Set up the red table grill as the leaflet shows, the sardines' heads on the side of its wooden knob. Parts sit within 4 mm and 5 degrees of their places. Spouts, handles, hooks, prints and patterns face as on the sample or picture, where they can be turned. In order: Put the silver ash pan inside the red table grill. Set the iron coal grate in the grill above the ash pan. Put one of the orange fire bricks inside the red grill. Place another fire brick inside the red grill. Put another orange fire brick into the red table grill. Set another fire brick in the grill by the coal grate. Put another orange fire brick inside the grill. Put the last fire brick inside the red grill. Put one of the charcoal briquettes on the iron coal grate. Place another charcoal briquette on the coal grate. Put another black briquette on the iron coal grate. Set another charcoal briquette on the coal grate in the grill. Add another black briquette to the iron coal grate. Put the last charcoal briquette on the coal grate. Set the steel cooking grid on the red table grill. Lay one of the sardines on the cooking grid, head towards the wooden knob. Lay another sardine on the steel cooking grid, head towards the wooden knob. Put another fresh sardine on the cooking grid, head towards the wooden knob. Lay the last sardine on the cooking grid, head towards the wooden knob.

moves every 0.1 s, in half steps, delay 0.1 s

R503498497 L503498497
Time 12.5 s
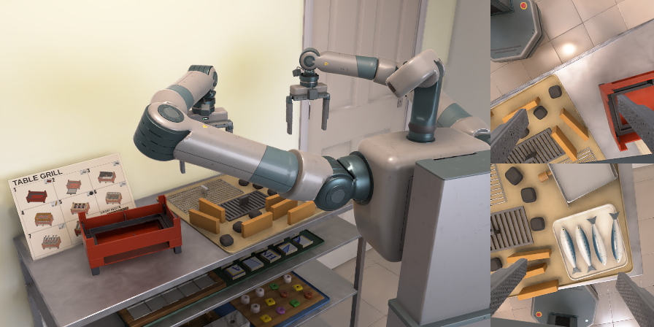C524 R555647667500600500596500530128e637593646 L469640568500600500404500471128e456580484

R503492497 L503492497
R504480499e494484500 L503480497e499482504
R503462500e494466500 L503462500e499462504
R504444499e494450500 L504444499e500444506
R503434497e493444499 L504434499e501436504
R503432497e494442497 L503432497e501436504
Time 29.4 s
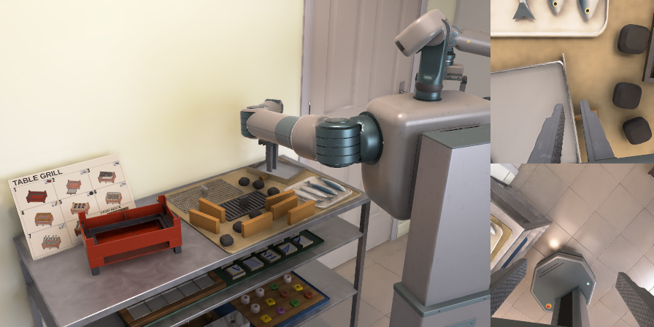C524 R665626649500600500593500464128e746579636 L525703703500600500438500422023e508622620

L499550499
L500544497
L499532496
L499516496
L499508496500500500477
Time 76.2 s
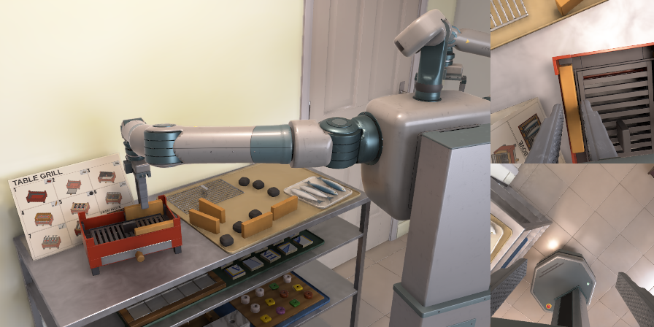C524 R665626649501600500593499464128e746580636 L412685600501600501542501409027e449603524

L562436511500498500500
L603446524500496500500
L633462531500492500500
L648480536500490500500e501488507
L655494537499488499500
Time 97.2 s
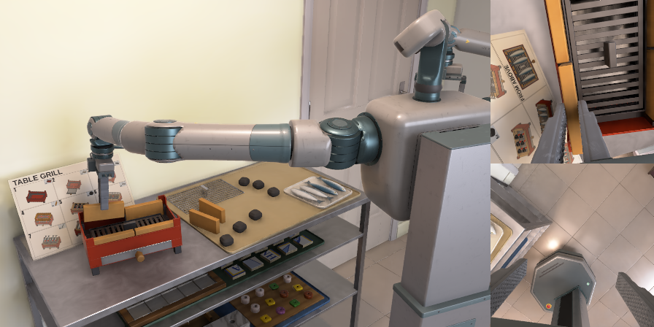C524 R665626648501600500593500464128e746579636 L383681586490599495542500409018e449602528

L499514504504500490500
L497522500509500486500
L496530499509500486500
L499528496506500489500
L500522497503500494500
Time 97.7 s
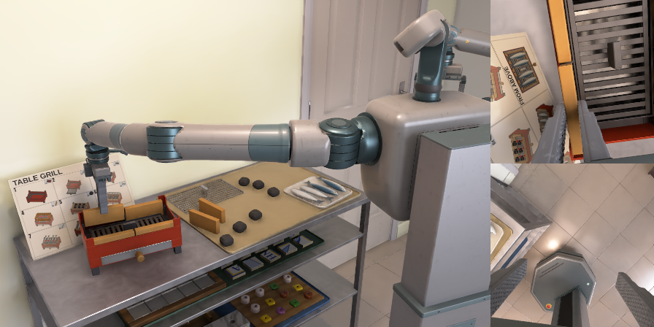C524 R665626649501600500593499464128e746579636 L382686586498600500543500409018e449605534

L503512497
L503504497
hold
hold
hold
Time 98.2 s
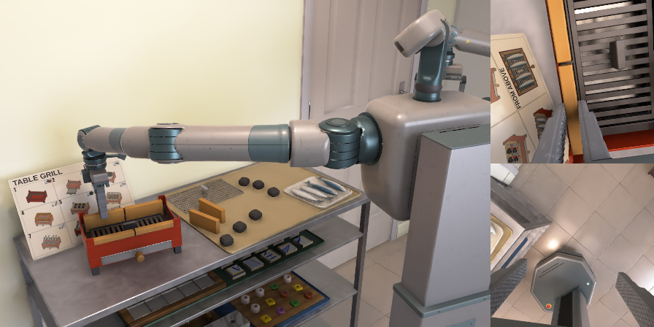C524 R665626648501600500593499464128e746579636 L382689586500600500542500409018e449606535

hold
L503496497
hold
hold
L503498497500500500510
L503498497500500500509
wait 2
L503484500
L504464499
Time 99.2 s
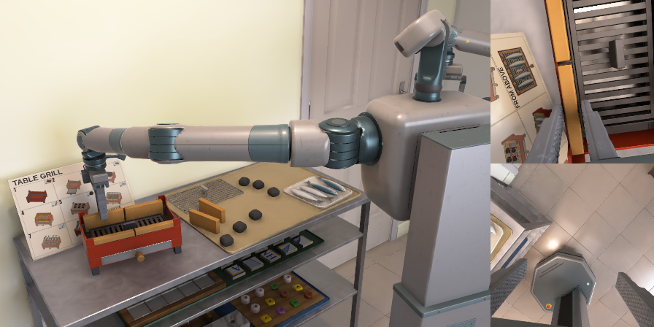C524 R665626648501600500593500464128e746579636 L382689586500600500542500409027e449606535

L521444507500494500500
L549432519500484500500e499466467
L575436533500468500500e499466459
L592452541500452500500
L600470544500440500500
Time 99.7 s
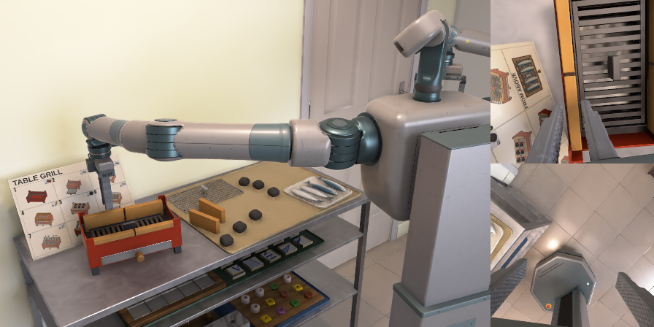C524 R665626648501600500593499464128e746579636 L390678589499600500553500415027e449600527

L602484545501434499500
L599492545501432499500
L599496545501432499500
L597500544500432497500
L599502543500430497500
